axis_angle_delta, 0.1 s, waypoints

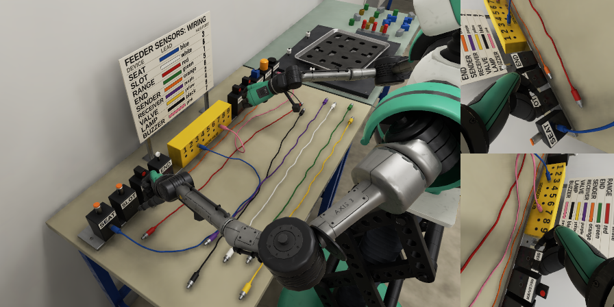R 583 -175 93, 60 -39 -70, 48 87 -8, 13, tips 15 27 124, 15 67 126, 6 43 74, -10 40 67, -21 39 60. L 586 403 93, 60 45 -66, -39 88 25, 13, tips 15 -27 124, 15 -67 125, 6 -43 74, -10 -40 66, -21 -39 60. Base. Camera 55 764 840, 40 -61 -69, -84 -55 -1

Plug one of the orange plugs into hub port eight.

right position: 0.3 -5.5 0.0; rotation: 0.10 -0.03 -0.99 5.2; gripper: 1.3; thumb: 0.0 0.0 0.0; index: 0.0 0.0 0.0; middle: 0.0 0.0 -0.1; ring: 0.0 0.0 0.0; little: 0.0 0.0 0.0
left position: 0.2 -1.8 0.0; rotation: -0.38 -0.24 0.89 6.1; gripper: 1.4; thumb: 0.0 0.0 0.0; index: 0.1 0.1 0.0; middle: 0.0 0.0 0.0; ring: 0.0 0.0 0.0; little: 0.0 0.0 0.0
base: 0.0 0.0 0.0
